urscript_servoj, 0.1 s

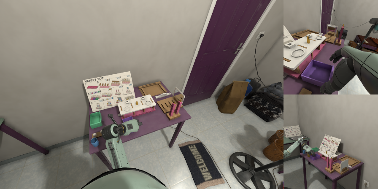R joints -1 -1 124 -40 -100 87, 523 -122 83, 41 -3 -91, -6 -100 1, 95, tips 19 -1 149, 31 113 150, 8 113 150, -14 48 80. Torso joints 580. Base. Head -23 43. Camera 106 -33 805, 67 -29 -69, -40 -92 0
servoj([-0.0244, -0.0146, 2.1698, -0.6947, -1.7372, 1.5253])
rq_move(45)
set_thumb([0.019, -0.001, 0.149])
set_index([0.031, 0.113, 0.150])
set_middle([0.008, 0.113, 0.150])
set_ring([-0.014, 0.048, 0.080])
set_torso([0.580])
set_base([0.000, 0.000, 0.0000])
set_head([-0.4090, 0.7592])

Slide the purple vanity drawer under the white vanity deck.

servoj([-0.0090, -0.0285, 2.1851, -0.6782, -1.7164, 1.5248])
set_ring([-0.014, 0.048, 0.079])
set_head([-0.4090, 0.7608])
